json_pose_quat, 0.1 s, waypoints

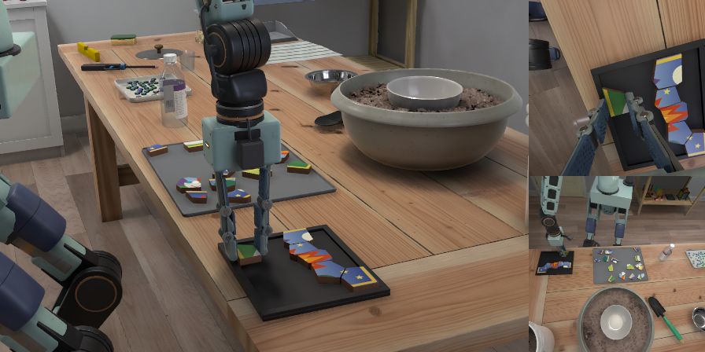R 426 -226 36, 0 0 -100, 98 21 0, 30. Base. Camera 359 -1178 510, 9 93 -37, 99 -11 -3
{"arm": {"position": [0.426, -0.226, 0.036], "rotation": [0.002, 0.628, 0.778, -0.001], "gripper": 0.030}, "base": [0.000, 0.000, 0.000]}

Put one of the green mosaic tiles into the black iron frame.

{"arm": {"position": [0.426, -0.226, 0.033], "rotation": [0.002, 0.627, 0.779, -0.001], "gripper": 0.023}}
